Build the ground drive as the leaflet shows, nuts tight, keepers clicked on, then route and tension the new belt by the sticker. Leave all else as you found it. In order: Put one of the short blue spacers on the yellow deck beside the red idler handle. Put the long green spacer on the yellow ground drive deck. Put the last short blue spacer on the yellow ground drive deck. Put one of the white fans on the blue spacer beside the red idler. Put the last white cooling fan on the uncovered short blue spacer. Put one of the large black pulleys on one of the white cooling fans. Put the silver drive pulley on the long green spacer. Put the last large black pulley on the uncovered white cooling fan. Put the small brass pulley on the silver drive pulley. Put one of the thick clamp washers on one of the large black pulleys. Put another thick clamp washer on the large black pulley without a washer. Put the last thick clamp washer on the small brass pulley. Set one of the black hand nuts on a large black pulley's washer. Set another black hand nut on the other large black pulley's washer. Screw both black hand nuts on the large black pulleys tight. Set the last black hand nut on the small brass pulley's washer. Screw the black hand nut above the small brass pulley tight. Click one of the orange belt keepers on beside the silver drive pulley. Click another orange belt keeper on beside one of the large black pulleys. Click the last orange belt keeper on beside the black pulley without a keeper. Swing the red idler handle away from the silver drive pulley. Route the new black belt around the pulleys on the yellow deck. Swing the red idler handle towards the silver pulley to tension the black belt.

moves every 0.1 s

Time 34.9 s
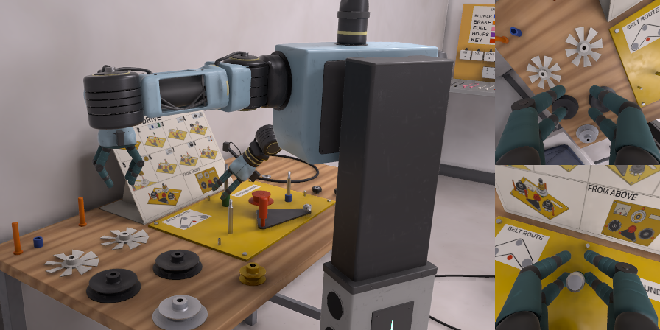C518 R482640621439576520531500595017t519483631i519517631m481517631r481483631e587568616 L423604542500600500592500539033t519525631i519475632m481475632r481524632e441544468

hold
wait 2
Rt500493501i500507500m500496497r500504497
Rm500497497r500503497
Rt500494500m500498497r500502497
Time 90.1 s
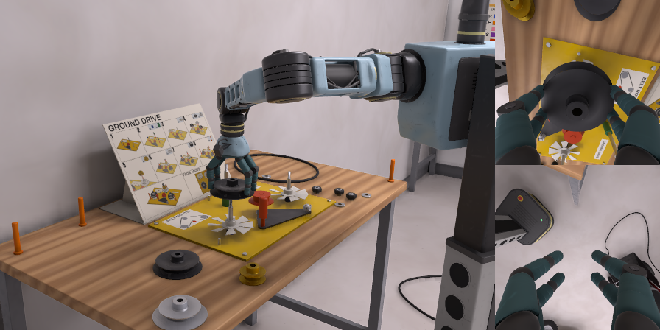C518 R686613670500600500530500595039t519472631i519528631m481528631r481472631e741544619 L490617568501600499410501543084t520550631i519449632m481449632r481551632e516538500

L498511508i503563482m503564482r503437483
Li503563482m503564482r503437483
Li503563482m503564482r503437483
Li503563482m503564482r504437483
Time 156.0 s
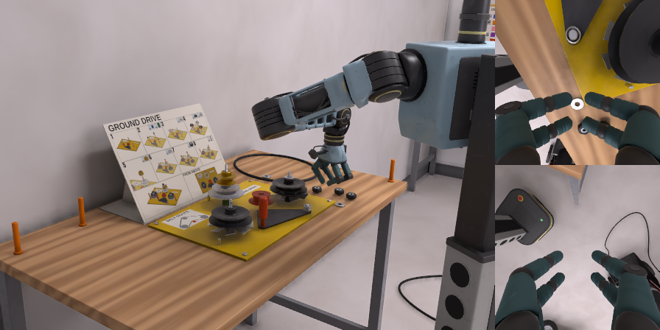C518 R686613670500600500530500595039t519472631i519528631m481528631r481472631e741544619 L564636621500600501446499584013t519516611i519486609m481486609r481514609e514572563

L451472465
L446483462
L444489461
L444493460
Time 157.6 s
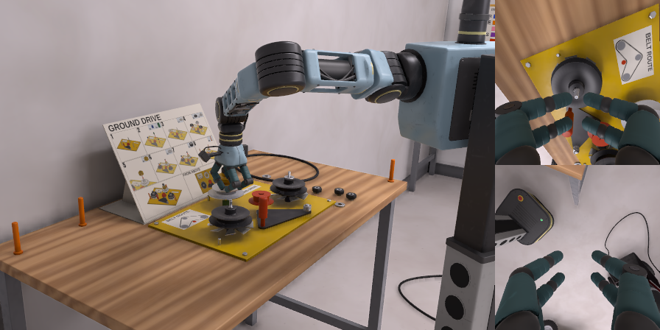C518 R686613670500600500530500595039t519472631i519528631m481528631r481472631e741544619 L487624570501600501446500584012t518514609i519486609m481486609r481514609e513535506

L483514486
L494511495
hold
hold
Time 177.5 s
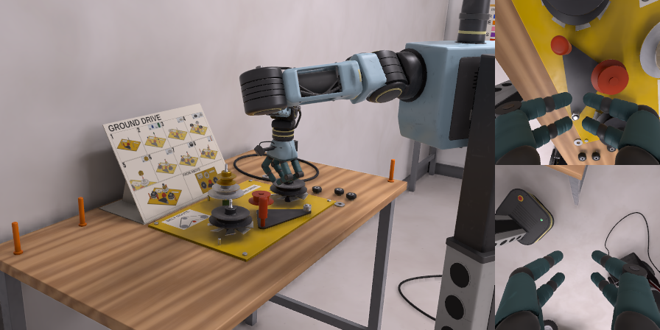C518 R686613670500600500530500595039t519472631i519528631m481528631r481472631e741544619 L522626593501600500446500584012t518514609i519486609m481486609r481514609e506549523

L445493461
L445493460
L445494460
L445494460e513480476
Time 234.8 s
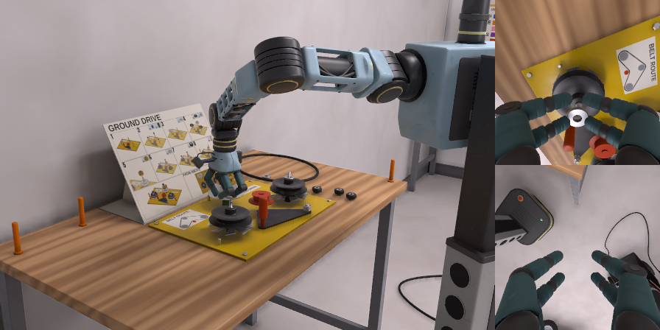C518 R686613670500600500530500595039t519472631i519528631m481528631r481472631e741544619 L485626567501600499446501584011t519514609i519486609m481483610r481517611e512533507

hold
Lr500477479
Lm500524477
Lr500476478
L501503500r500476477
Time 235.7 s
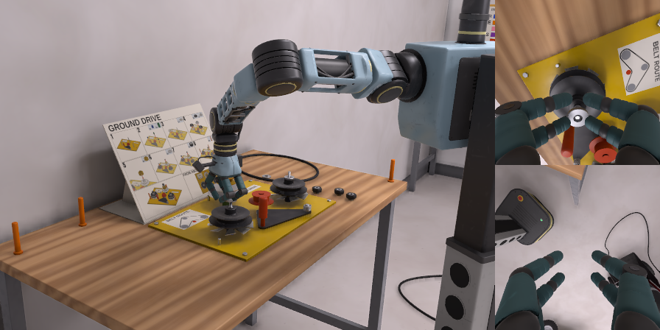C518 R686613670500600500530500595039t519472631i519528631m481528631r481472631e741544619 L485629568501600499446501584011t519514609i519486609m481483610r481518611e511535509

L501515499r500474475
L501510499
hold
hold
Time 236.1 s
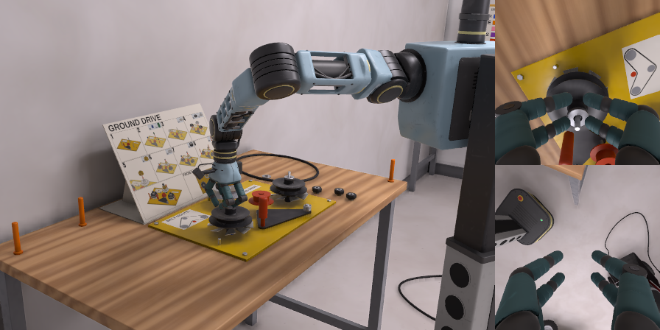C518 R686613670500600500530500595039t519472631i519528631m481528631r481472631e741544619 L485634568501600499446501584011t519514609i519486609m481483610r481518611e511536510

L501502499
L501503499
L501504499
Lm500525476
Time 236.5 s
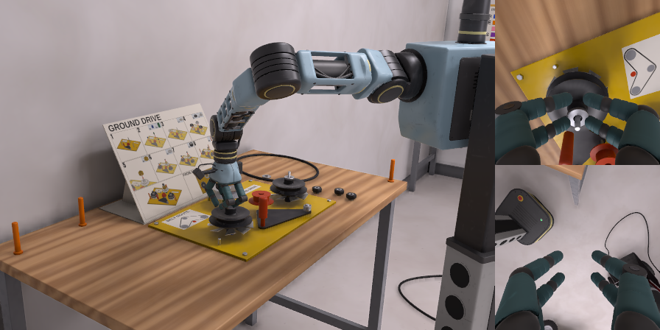C518 R686613670500600500530500595039t519472631i519528631m481528631r481472631e741544619 L485634568500600500446500584011t519514609i519486609m481483610r481518611e511536510

L501505499
hold
Lm500525476
hold
hold
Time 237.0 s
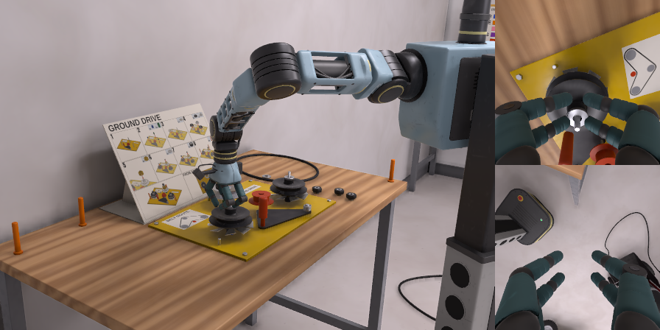C518 R686613670500600500530500595039t519472631i519528631m481528631r481472631e741544619 L485634568500600500446500584011t519514609i519486609m481483611r481517610e510537510

Lt500512501i500488501m500517481r500484481
Lt500512502i500488502m500515483r500485483
Lt500510501m500514484r500487484
Lm500512487r500487487
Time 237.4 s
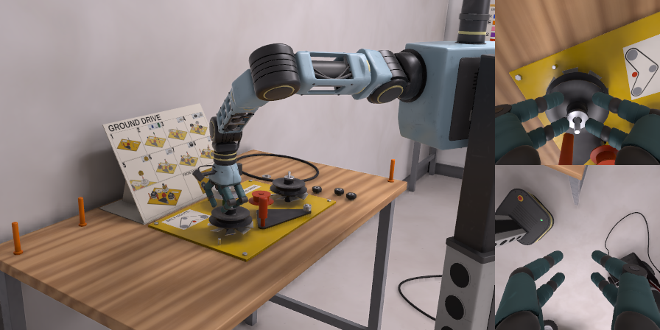C518 R686613670500600500530500595039t519472631i519528631m481528631r481472631e741544619 L485635568501600500446501584032t519525610i519476610m481482607r481518607e510537510

Lm500512488r500489489
Lm500510490r500490491
Li500499500m500509492r500491493
Lm500508494r500492495
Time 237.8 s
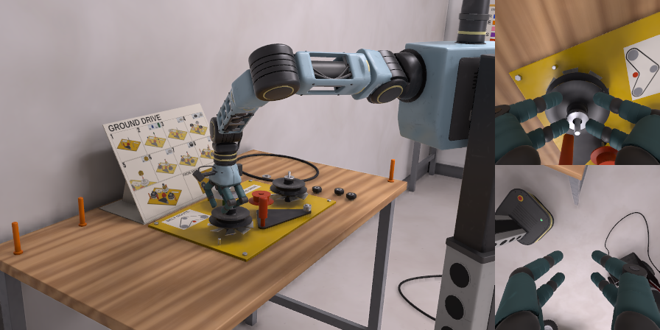C518 R686613670500600500530500595039t519472631i519528631m481528631r481472631e741544619 L485635568501600499446501584036t519526610i519474611m481482605r481518605e510537510

Lm500507495r500493496
L501499499m500506497r500495497
Lm500504498r500496498
Lm500503499r500497500
Lm500501500r500499501
Lm500500501r500500502
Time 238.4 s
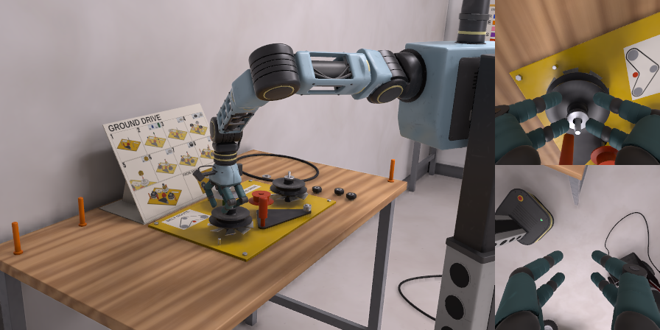C518 R686613670500600500530500595039t519472631i519528631m481528631r481472631e741544619 L485635568501600499446501584036t519526610i519474611m481482606r481518606e510537510

Lm500498502r500502502
L501500499m500496503r500503502
Lm500493503r500505503
Lm500493503r500506503
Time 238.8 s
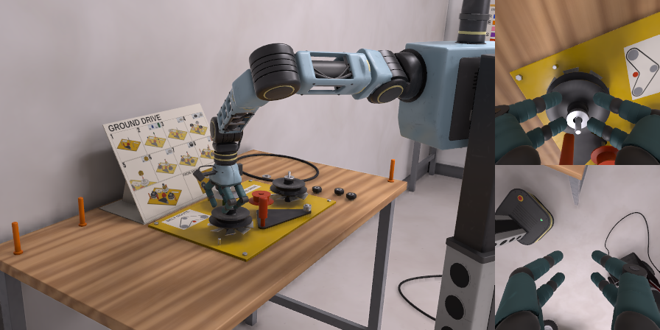C518 R686613670500600500530500595039t519472631i519528631m481528631r481472631e741544619 L486635568501600499446501584036t519526610i519474611m481478609r481521609e510537510

Lr500506503
hold
hold
Lr500501500
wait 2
L501494499t500501501i500499501m500499501r500501501
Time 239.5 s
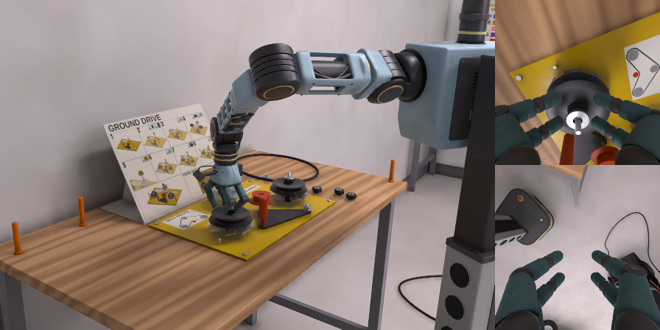C518 R686613670500600500530500595039t519472631i519528631m481528631r481472631e741544619 L486635568501600499446501584036t519526610i519474611m481474610r481526611e510537510

L501487499
L501477499
L501468499
L500461499
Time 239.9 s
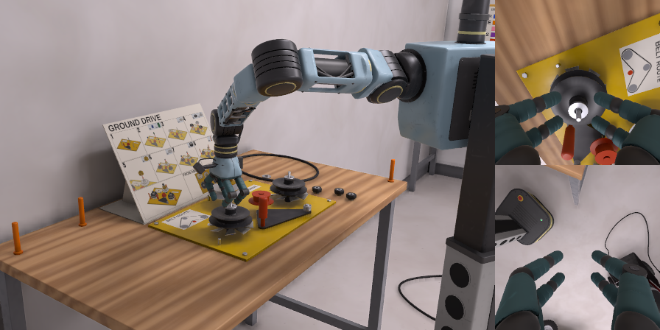C518 R686613670500600500530500595039t519472631i519528631m481528631r481472631e741544619 L486630568500600499446501584037t519527611i519473611m481473611r481527612e512534508

L500460500
L500467500
L501477500
L501487499
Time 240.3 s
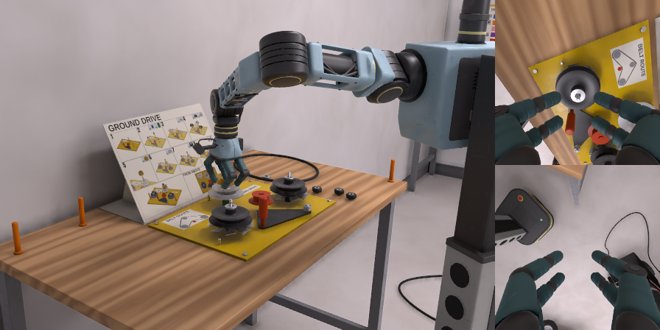C518 R686613670500600500530500595039t519472631i519528631m481528631r481472631e741544619 L486618568500600499446501584038t519527611i519473611m481473611r481527612e514530505

hold
hold
hold
hold
B507498500
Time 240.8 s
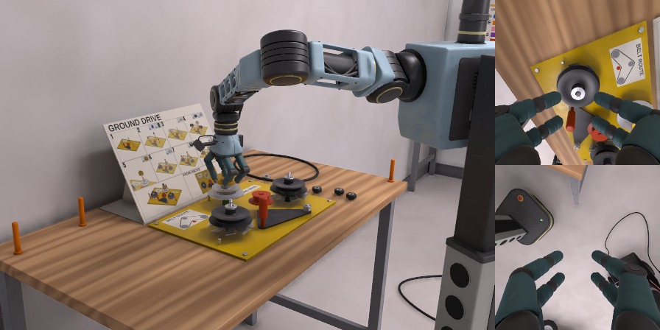C518 R686613670500600500530500595039t519472631i519528631m481528631r481472631e741544619 L486616568500600499446501584038t519527611i519473611m481473611r481527612e515529504

B519496500
B531493500
B541490499
B549488499
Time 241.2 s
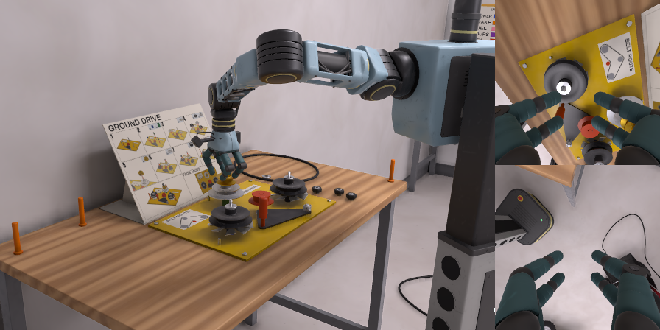C518 R684613681500600500530500595039t519472631i519528631m481528631r481472631e739544631 L483616579501600500446500584038t519527611i519473611m481473611r481527612e512530517

B552488500
B551488500
B547489499
B540491499
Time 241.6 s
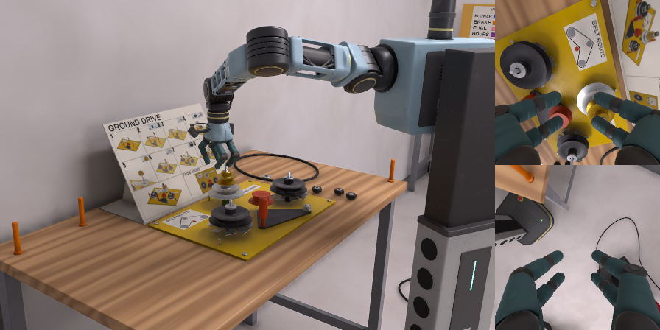C518 R680613703500600499530500595039t519472631i519528631m481528631r481472631e735544653 L480616601501600499446501584038t519527611i519473611m481473611r481527612e508529539

B530493500
B518496500
hold
hold
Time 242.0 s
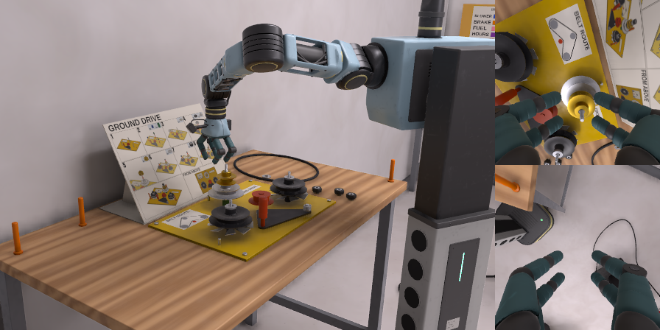C518 R679613714500600499530501595039t519472631i519528631m481528631r481472631e734544661 L478616612500600499446501584038t519527611i519473611m481473611r481527612e507529548

hold
hold
hold
hold
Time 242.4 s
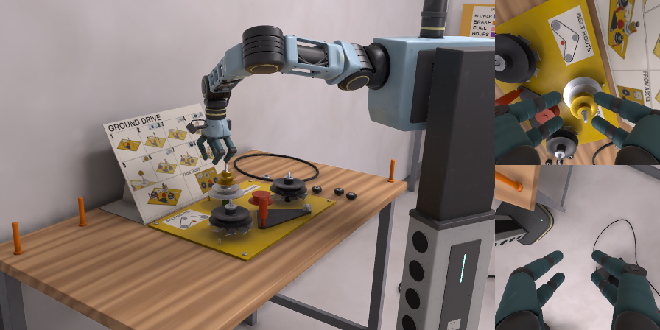C518 R679613713500600500530500595039t519472631i519528631m481528631r481472631e733544662 L478616611501600499446501584038t519527611i519473611m481473611r481527612e506530548

hold
hold
hold
hold
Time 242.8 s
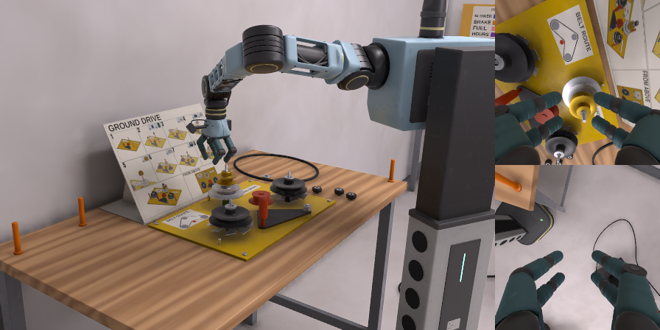C518 R679613713500600500530500595039t519472631i519528631m481528631r481472631e734544662 L478616611500600499446501584038t519527611i519473611m481473611r481527612e506529548

hold
L501492501
L503485504501502500500
L510487516501514500500
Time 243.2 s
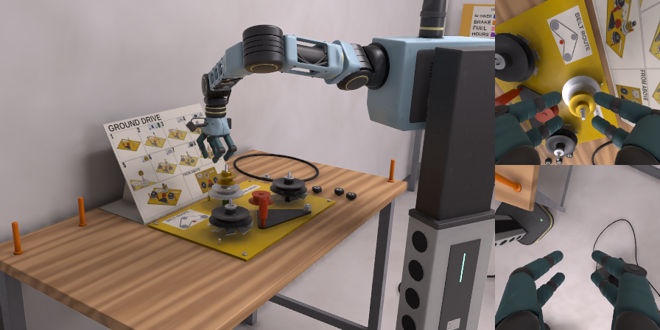C518 R678613713500600500530500595039t519472631i519528631m481528631r481472631e733544662 L478614612500600500447501585038t519527611i519473611m481473611r481527612e507529548

L517495530501529500500
L523506544500541500500
L526514552500547500500
L528518556500550500500
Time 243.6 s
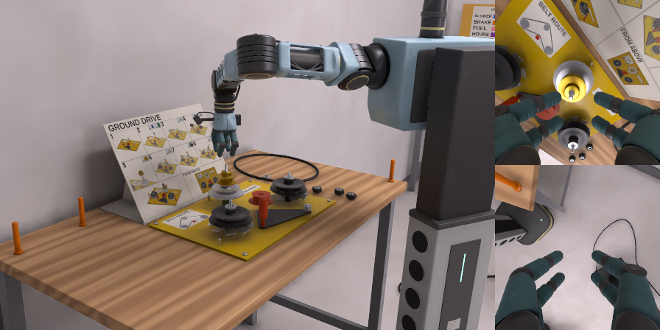C518 R679613713500600500530500595039t519472631i519528631m481528631r481472631e733544662 L485614625500600499485501599038t519527611i519473611m481473611r481527612e502536554

L530519557501550500500
L530519556501550500500
L530519556501550500500
L530519556501551500500
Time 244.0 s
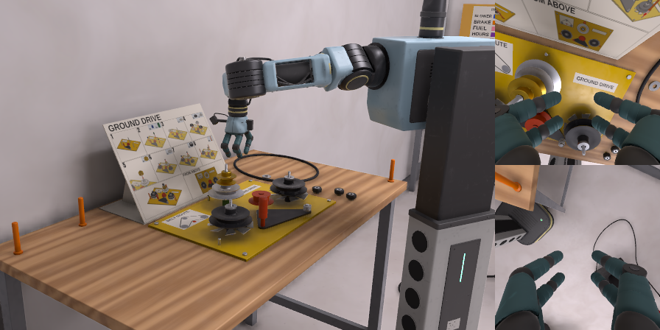C518 R679613713500600500530500595039t519472631i519528631m481528631r481472631e734544662 L495621644501600499544501590038t519527611i519473611m481473611r481527612e497551570

L530520557501551500500e501537554
L530520557501551501500e505531555
L530519557501551501500
L530519556502551500500
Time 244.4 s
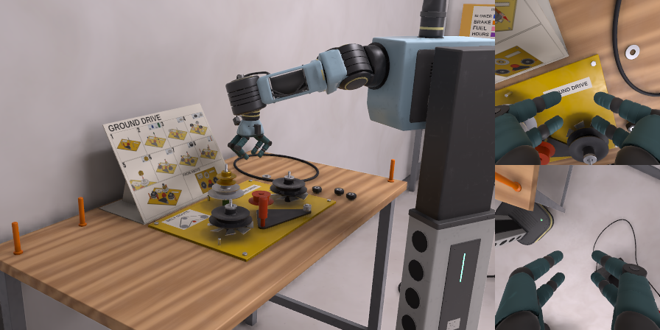C518 R679613713500600500530500595039t519472631i519528631m481528631r481472631e734544662 L505628664500600499587500549038t519527611i519473611m481473611r481527612e499563589

L529519556501550500500
L529520556501550500500
L529520556501550500500
L527521553502549500500
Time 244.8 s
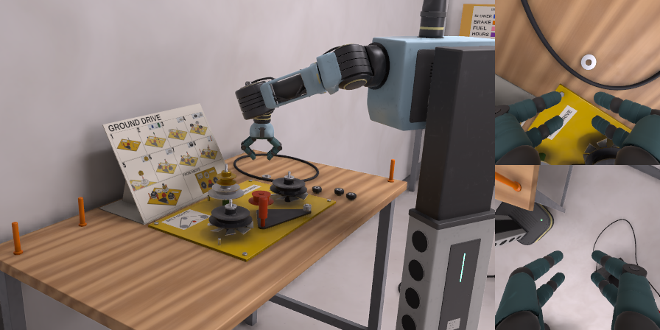C518 R679613713500600500530500595039t519472631i519528631m481528631r481472631e734544662 L515634681501600499600499498038t519527611i519473611m481473611r481527612e506569609

L524521546502545500500
L516522532502531501500
L509521518
L503515506
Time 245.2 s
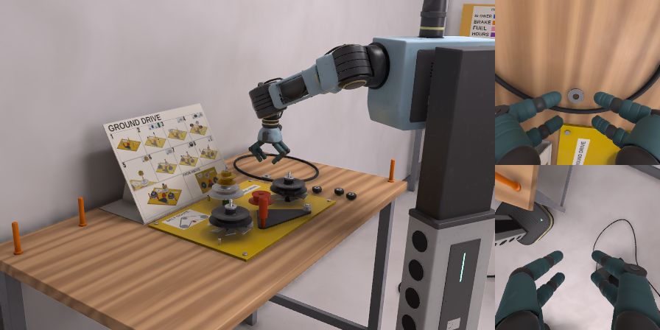C518 R679613713500600500530500595039t519472631i519528631m481528631r481472631e734544661 L523643697500600499587499451038t519527611i519473611m481473611r481527612e515572622

L500508500501501500500
hold
hold
hold
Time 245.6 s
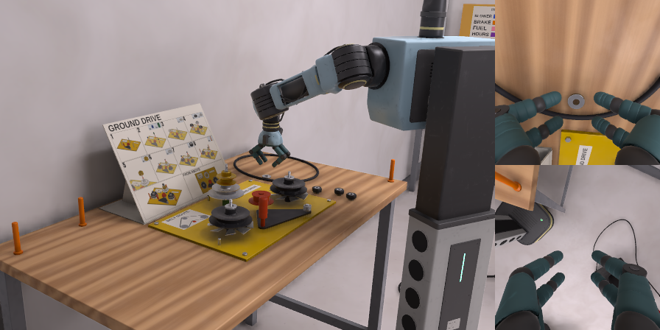C518 R679613713500600500530500595039t519472631i519528631m481528631r481472631e734544661 L523645697500600500587500451038t519527611i519473611m481473611r481527612e516572622

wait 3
L499499498
hold
hold
L499500499
hold
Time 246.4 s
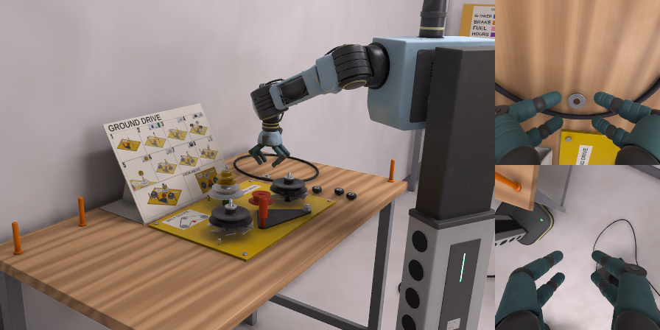C518 R679613713500600500530500595039t519472631i519528631m481528631r481472631e734544661 L523645697500600500587500451038t519527611i519473611m481473611r481527612e516572622

hold
L500499499
L500502499
L500508500
L500516500
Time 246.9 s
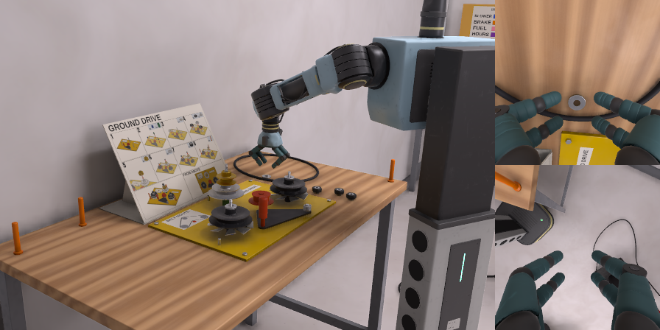C518 R679613713500600500530500595039t519472631i519528631m481528631r481472631e734544661 L523647697500600500587500451038t519527611i519473611m481473611r481527612e517573623

L500523501
L500525501
L500523500
L500517499
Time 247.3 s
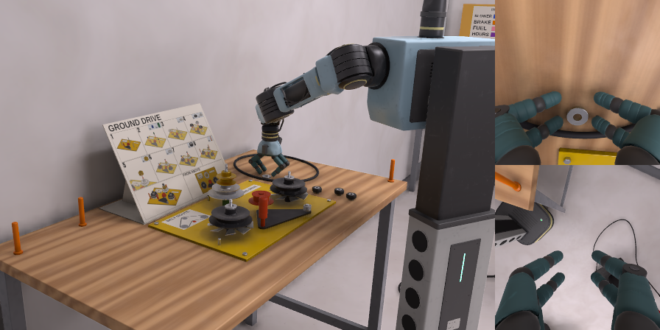C518 R679613713500600500530500595039t519472631i519528631m481528631r481472631e734544661 L523655698500600500587499451038t519527611i519473611m481473611r481527612e520575625

hold
hold
Lt500490498i500509498m500510498r500491498
L500503499i500510498r500490498
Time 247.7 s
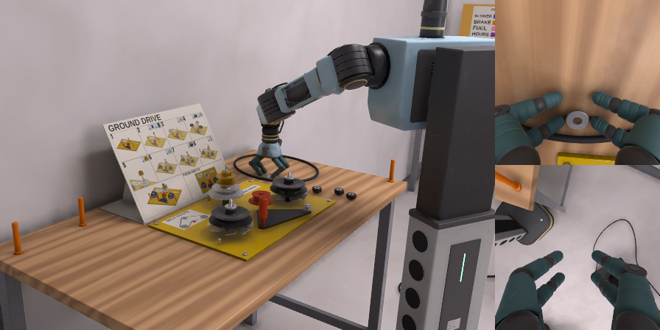C518 R679613713500600500530500595039t519472631i519528631m481528631r481472631e734544662 L523656698500600500587500451034t519525611i519474611m481475611r481526611e521576625

hold
Lt500494499i500506499m500501499r500499499
Lt500497498i500505497m500505497r500495497
hold
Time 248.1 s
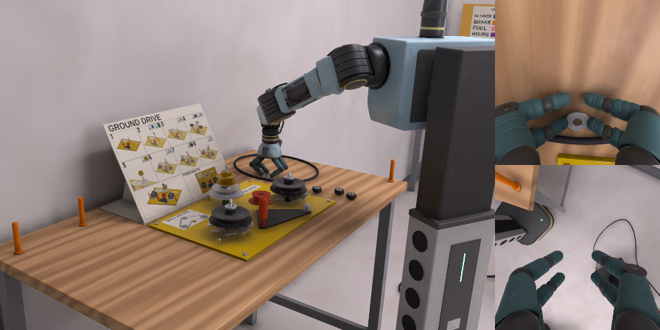C518 R679613713500600500530500595039t519472631i519528631m481528631r481472631e734544662 L523656698500600500587500451014t519515608i519485608m481481609r481520609e521576625

Li500502498
Lm500505498
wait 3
Lt500499500i500501500m500504499r500495499
Lt500498499i500502499m500505498
Li500503499m500506498r500494498
Lt500498499m500507497r500493497
Lt500498499i500503499m500508497
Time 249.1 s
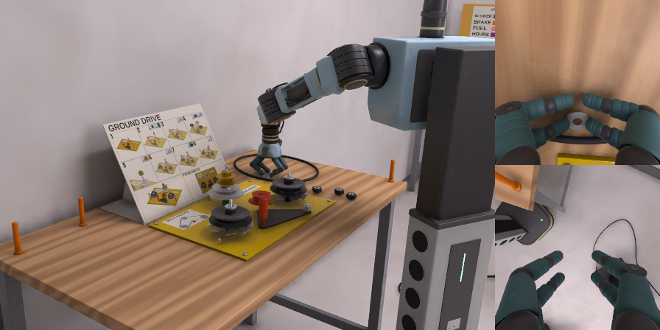C518 R679613713500600500530500595039t519472631i519528631m481528631r481472631e734544662 L523656698500600500587500451009t519513607i519488606m481482608r481518608e521576625

Lr500492496
Lt500498499i500502498m500509496r500491496
Li500502498
Li500502498m500510495r500490495
Li500502499r500489495
Lt500499499i500502499m500511494r500489494
Li500502499m500512493r500488493
Lt500498499i500502499r500487493
Li500502499m500513492r500487492
Lt500504504i500493506m500504501r500496501
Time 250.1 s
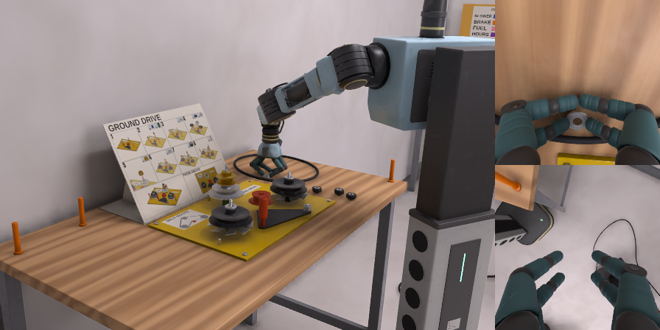C518 R679613713500600500530500595039t519472631i519528631m481528631r481472631e734544662 L523656698500600500587500451000t519509605i519493603m481483608r481518608e521576625

Lt500505504r500495501
Lm500505501r500494501
Lm500506500
Lr500493500
Lt500507500i500493500m500500499r500500499
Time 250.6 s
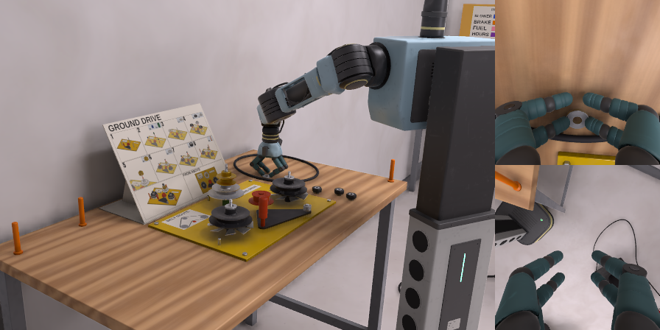C518 R679613713500600500530500595039t519472631i519528631m481528631r481472631e734544662 L523655698500600500587500451011t519514609i519486609m481483610r481517610e521576625

Lt500513502i500487502m500492502r500508502
Lm500490502r500510502
Lt500507502m500489503r500511503
Li500495501m500491502r500509502
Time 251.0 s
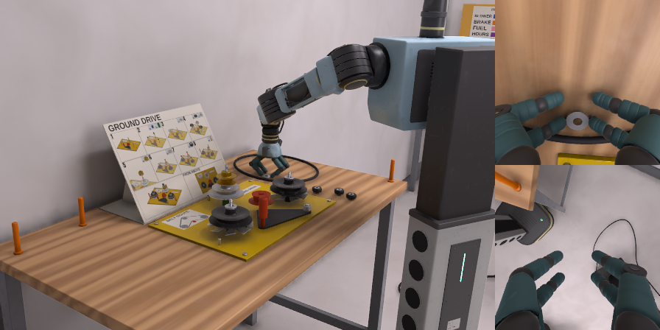C518 R679613713500600500530500595039t519472631i519528631m481528631r481472631e734544662 L523656698500600500587500451033t519525610i519476610m481477610r481523610e522576625

Lt500503501m500492502r500508502
Li500497501m500493502r500507502
Lt500503501m500494502
Li500497501r500506502
hold
Lt500502501i500497501m500494502r500506502
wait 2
L499498498t500502501i500497501m500494502r500506502
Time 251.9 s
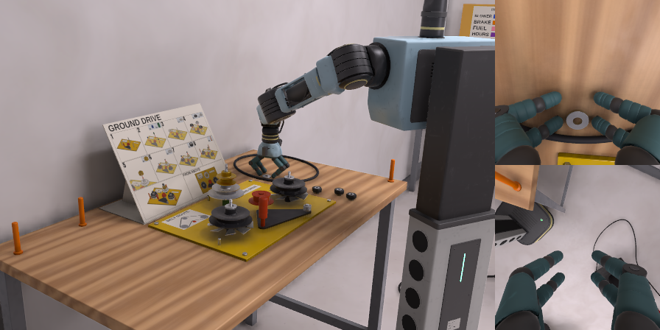C518 R679613713500600500530500595039t519472631i519528631m481528631r481472631e734544662 L523656698500600500587500451037t519527611i519473611m481473611r481527611e521576625

L499492498
L499482498i500498501m500494502
L500474498t500500499i500500499m500499500r500501500
L500474497m500501499r500499499
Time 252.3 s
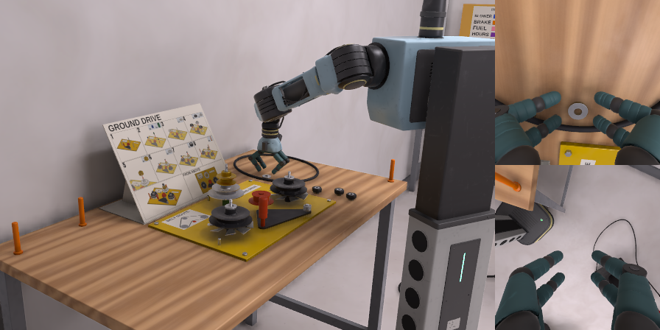C518 R679613713500600500530500595039t519472631i519528631m481528631r481472631e734544661 L523650698500600500587500451038t519527611i519473612m481471613r481529613e519574624

L500479497i500501499m500502498r500498498
L499487499
L500494499500500500500
L500498499
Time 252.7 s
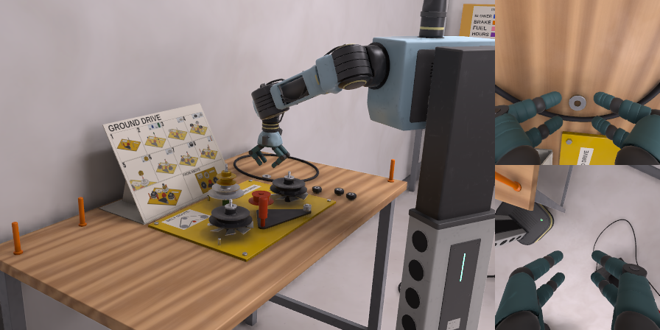C518 R679613713500600500530500595039t519472631i519528631m481528631r481472631e734544661 L523646697500600500587500451037t519527611i519473611m481473611r481527611e517572623

hold
hold
L500505499
L500511499
L500519499
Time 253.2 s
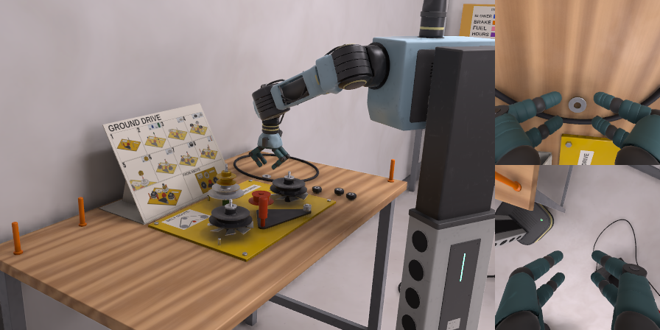C518 R679613713500600500530500595039t519472631i519528631m481528631r481472631e734544661 L523648697500600500587500451037t519527611i519473611m481473611r481527611e517573623

L500523499
L500523499
L500519499
L500512499
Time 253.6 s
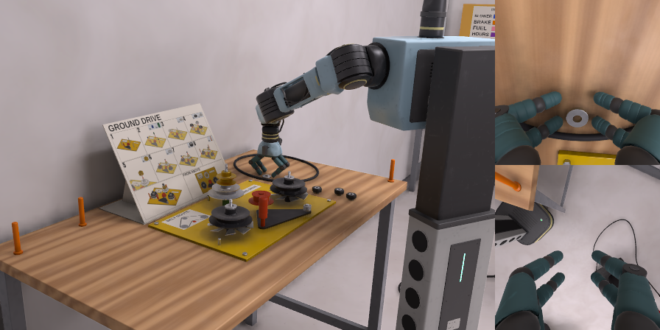C518 R679613713500600500530500595039t519472631i519528631m481528631r481472631e734544661 L523655698500600500587500451037t519527611i519473611m481473611r481527611e520575625

hold
hold
Lt500496498i500504498m500504498r500496498
Lt500490498i500510498m500510498r500490498
